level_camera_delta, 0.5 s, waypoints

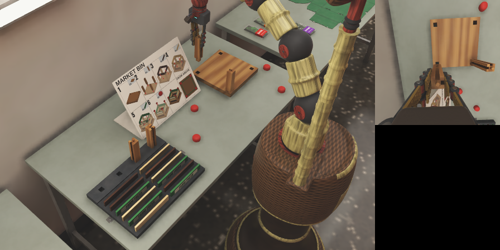R 53 1267 1672, 0 100 0, 77 -1 -64, 29. Base. Camera 2306, 0 75 67, 100 0 0

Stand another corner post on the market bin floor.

R500564499500500500489 B500500500
